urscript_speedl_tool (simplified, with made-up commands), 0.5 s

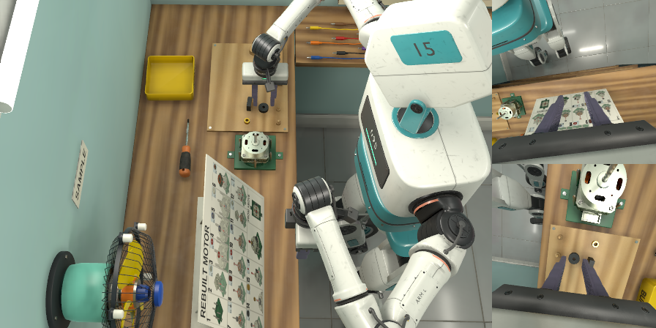R 47 1533 1018, 0 100 0, -100 0 1, 40. L 121 1294 473, 0 100 0, -2 0 -100, 51. Base. Camera 1578, 0 89 46, 100 1 0

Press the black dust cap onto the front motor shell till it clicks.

right: speedl(in_tool([0.000, 0.001, 0.048, 0.00, 0.00, 0.00]), a=5)
right: rq_move(175)
left: speedl(in_tool([0.000, 0.000, 0.000, 0.00, 0.00, 0.00]), a=5)
left: rq_move(154)
set_base([0.000, 0.000, 0.000])
